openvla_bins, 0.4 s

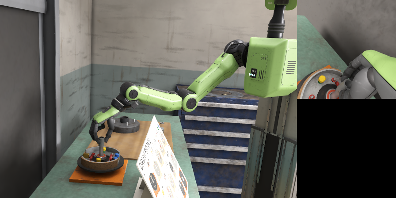R -185 162 1119, -9 98 20, -93 -1 -37, 15, tips 15 33 123, 24 63 125, 5 63 125, -10 44 56. Base. Camera 1380, 6 -97 -22

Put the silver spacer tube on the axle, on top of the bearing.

127 156 134 128 128 128 0 128 128 128 128 128 128 128 128 128 128 128 128 128 128 128
